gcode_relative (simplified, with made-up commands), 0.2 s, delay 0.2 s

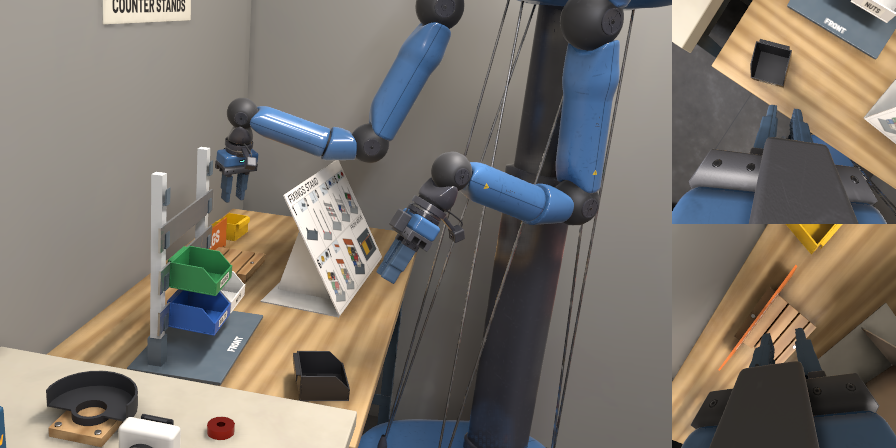R 470 -481 183, -2 -21 -98, -100 -7 4, 32. L 456 148 202, 49 -9 -86, -36 -93 -11, 21. Base. Camera 1274 1125 695, -55 -78 -30, -83 55 8

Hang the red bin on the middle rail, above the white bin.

T1 G91 G1 X-40.7 Y-35.3 Z0.6 A0.0 B-1.6 C-4.0 S31.6
